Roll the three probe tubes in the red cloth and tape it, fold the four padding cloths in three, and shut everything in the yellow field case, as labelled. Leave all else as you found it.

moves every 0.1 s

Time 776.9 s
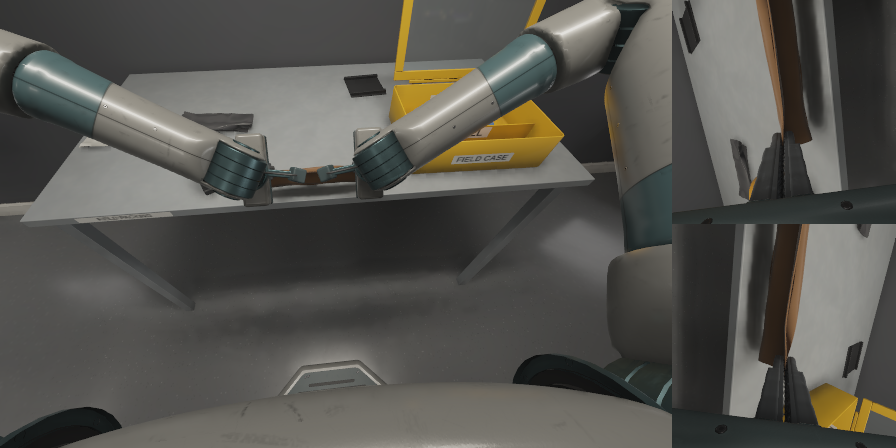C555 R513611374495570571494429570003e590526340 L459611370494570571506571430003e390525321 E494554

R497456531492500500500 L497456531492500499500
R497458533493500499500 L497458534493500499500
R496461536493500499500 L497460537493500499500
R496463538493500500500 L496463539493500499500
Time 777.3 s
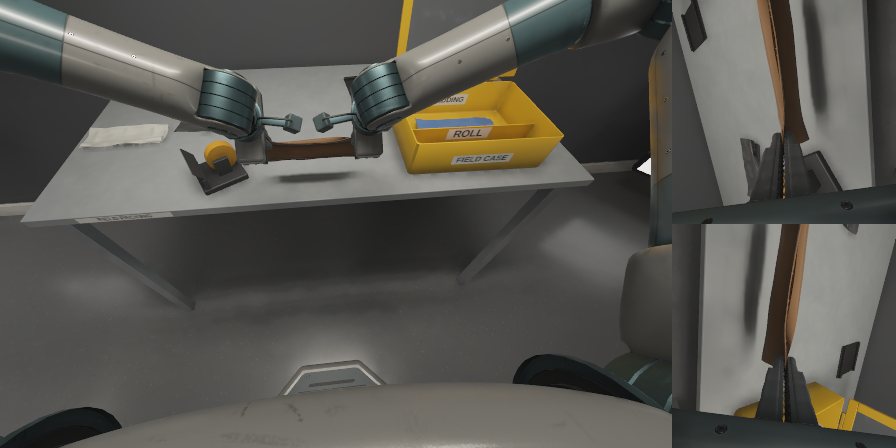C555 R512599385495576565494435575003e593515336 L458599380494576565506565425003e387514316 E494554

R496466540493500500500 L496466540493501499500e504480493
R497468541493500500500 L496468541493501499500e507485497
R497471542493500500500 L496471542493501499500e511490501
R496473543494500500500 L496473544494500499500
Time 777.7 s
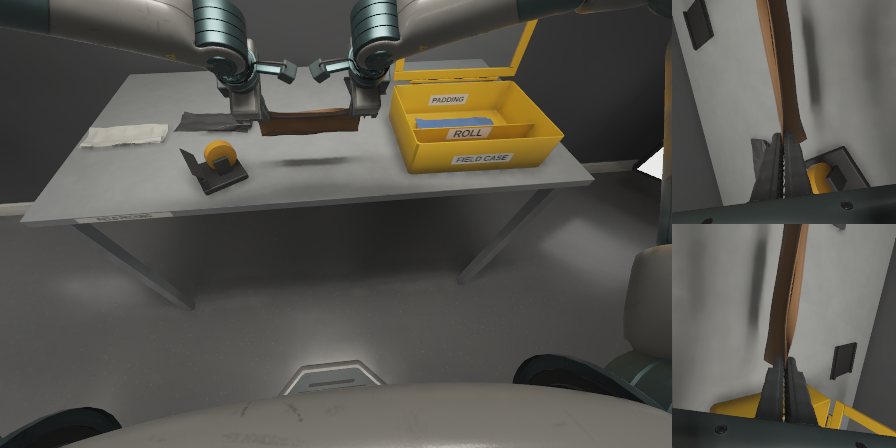C555 R511591396496580560494440580003e592510334 L457591392495580560506560420003e389508314 E494554

R496476545494501500500e481495504 L495476545494500499500
R495478546494501499500e477499507 L495478547494500500500
R496480544495501499500e475503509 L495481545495501500500
R496484540495500499500e476508510 L496484541495501500500
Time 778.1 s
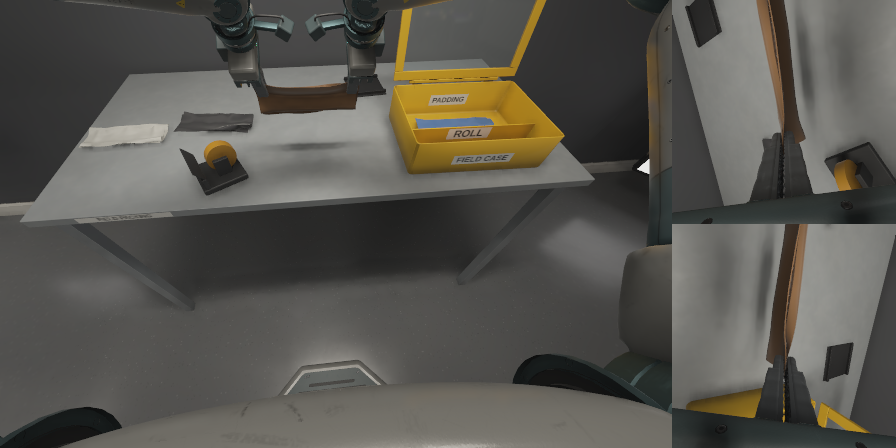C555 R510584410496584554494446584003e586509335 L456584406496584554506554416003e394508317 E494554

R498488532497500500500e480507508 L497489531
R498492522498500500500e484507507 L498492522498500500500
R499495512 L498495512
hold
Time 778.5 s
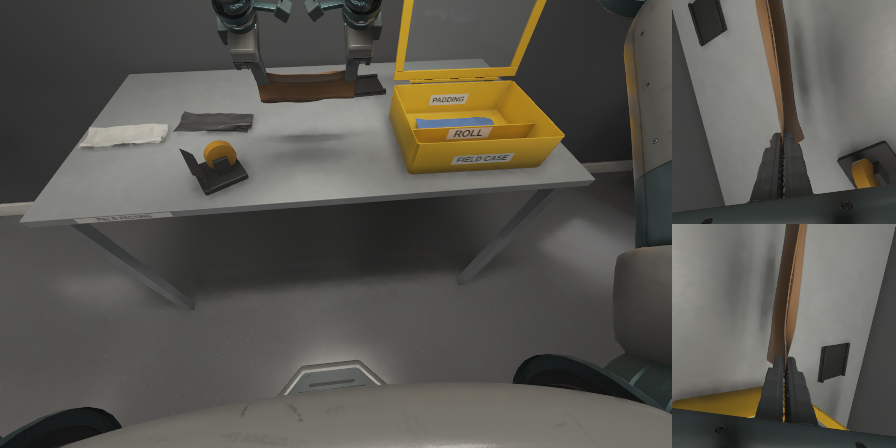C555 R509581419497586551494449586003e581511337 L455581415496586551506551414003e399510319 E494554

R500498501500500500500
hold
hold
hold
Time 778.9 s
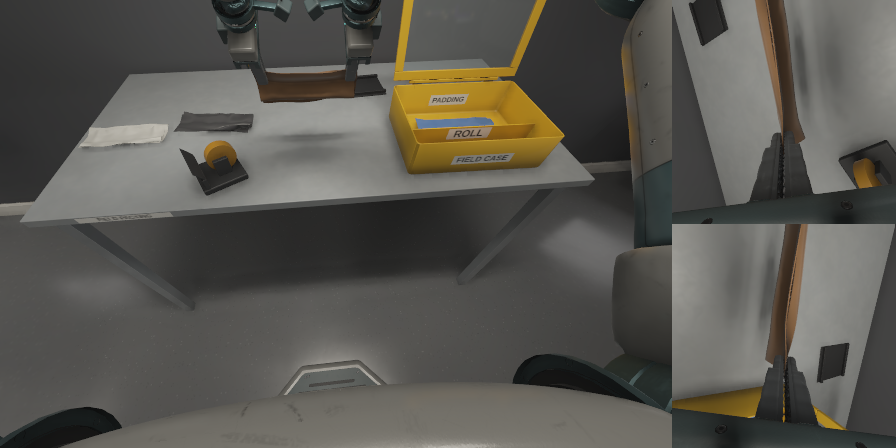C555 R509581420496586551494449586003e581511337 L455581416496586551506551414003e399510320 E494554

hold
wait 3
B500499500
B501494500
B502485500
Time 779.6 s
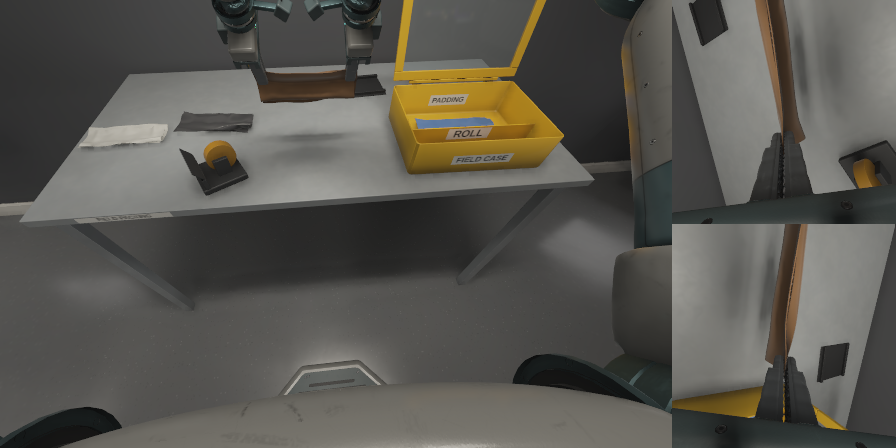C555 R509581420497586551494449586003e582511337 L455581416496586551506551414003e400510320 E494554

L502499499 B503475500
B504466500
R505500499 B505458500
B506451500
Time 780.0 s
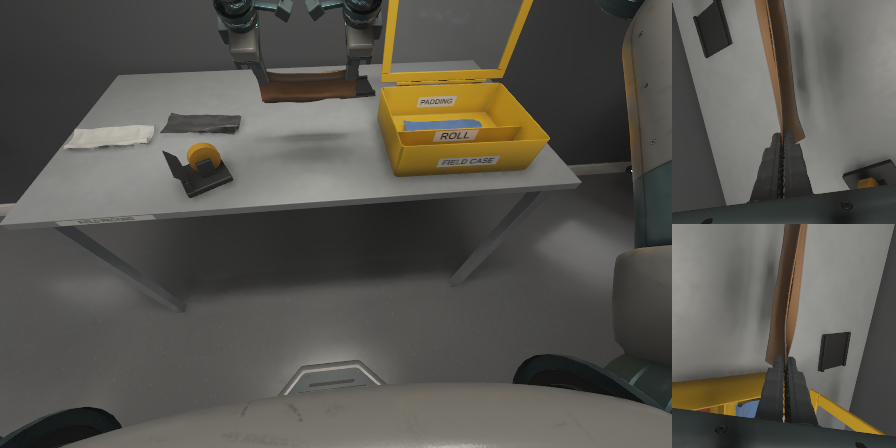C555 R510581420497586551494449586003e582511337 L456581416497586551506551414003e400510320 E494554

B507444500
B507439500
B508434500
B508430500
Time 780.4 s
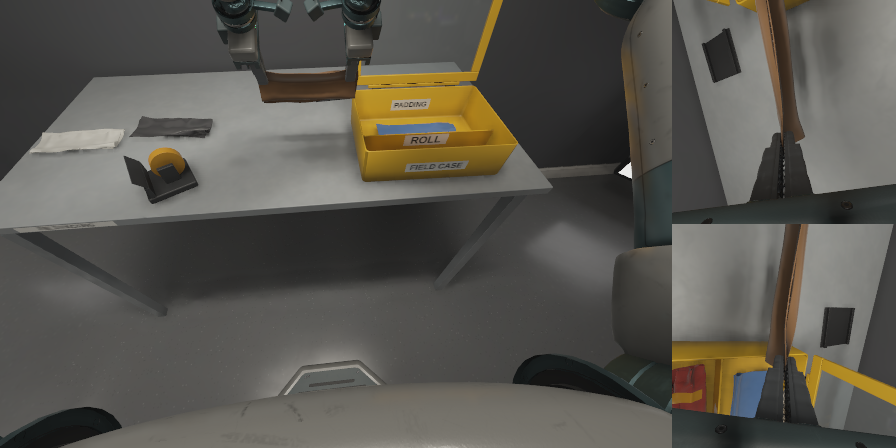C555 R509581420497586551494449586003e582511337 L455581416497586551506551414003e399510320 E494554

B509427500
B509426500
B509427500
B509428500
